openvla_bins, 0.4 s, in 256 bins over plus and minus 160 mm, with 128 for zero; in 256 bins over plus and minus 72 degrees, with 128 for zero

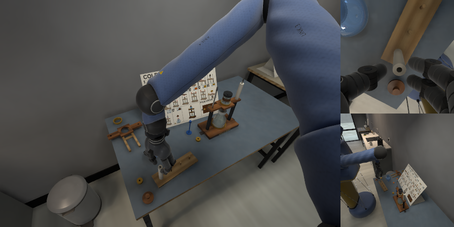R -47 225 691, 1 74 68, 85 35 -40, 30, tips 0 -27 177, 15 25 178, -15 26 178. Base. Head -10 43. Camera 773, 0 -73 -69

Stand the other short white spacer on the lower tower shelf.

128 140 140 129 127 129 49 128 128 128 128 128 128 128 128 128 128 128 128 128 128
